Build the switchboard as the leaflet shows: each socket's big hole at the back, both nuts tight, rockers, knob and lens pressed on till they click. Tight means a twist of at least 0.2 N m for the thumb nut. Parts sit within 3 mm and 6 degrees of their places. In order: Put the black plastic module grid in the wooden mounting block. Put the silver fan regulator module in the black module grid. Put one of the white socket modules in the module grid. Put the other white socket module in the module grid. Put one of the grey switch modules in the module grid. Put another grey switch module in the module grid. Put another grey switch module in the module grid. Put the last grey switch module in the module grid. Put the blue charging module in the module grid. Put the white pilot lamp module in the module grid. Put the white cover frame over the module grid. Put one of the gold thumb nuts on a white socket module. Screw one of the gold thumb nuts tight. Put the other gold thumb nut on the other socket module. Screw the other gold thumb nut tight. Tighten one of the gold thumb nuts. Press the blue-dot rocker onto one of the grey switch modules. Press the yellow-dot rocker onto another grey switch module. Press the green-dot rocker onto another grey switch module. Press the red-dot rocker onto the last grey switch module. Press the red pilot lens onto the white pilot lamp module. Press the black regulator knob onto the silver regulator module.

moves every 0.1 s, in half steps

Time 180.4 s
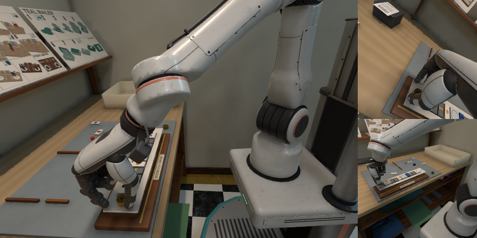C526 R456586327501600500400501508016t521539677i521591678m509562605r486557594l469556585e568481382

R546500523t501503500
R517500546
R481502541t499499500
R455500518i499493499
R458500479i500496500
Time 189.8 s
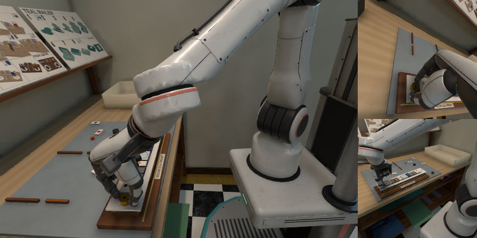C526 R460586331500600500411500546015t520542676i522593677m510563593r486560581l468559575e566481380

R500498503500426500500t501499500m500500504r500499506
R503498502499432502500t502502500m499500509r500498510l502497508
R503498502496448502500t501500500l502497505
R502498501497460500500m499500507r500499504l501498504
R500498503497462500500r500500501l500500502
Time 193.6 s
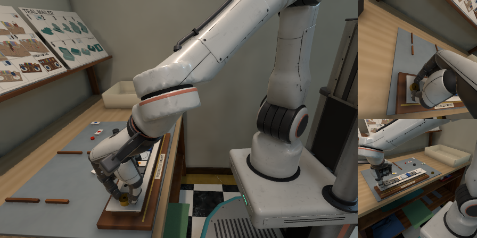C526 R460586331500600500413500549009t516546676i522588678m509564589r486561579l469560572e565481379

Rt500497500i500501500
Ri500502499
hold
hold
hold
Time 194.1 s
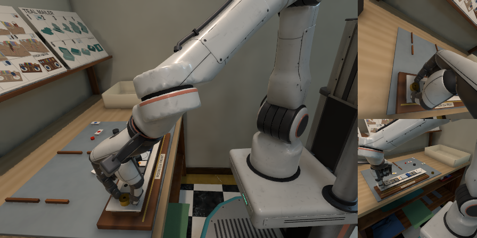C526 R460586331500600500413500549013t516543676i522591677m509564589r486561579l469560572e565481379

R500498503500486500500
R500498503500452500500
R500498503500426500500
R500498503499434502500i500500501
R502498501496450502500
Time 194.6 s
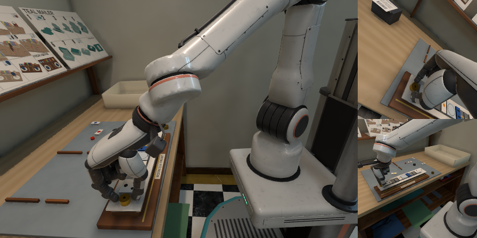C526 R460586331501600501400501504013t516543676i522591678m509564589r486561579l469560572e572481385

R502498501497460500500
R500498503497462500500i500499500m500500501
R500500503497460500500
R500498503499470502500
R500498503499486502500
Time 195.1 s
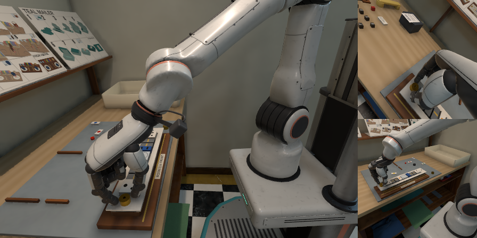C526 R460586331500600501404500472013t518543676i522590678m509564589r486561579l469560572e576481387

hold
hold
Rt503501501i499498500m499498516r500496515l501496513
Rt504503501i500496500
R499500502t503504501i500495500
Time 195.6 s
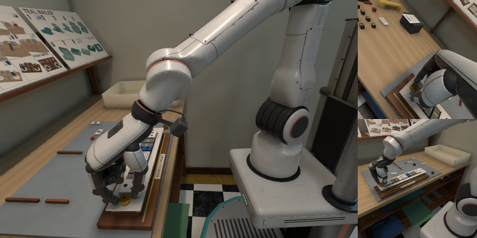C526 R460586331500600500404500472009t521544677i522589678m509561604r486557593l470556584e576481387

Rt502505500i499500500
R502500501500502500500t501504499i500495499
R502500501500516500500t502513496i502486496m500500497r500501497l501500497
R502500501500532500500t502521493i504477492m500500495r500500496
R502500501500540500500t503524492i504475491r500500496l501501496
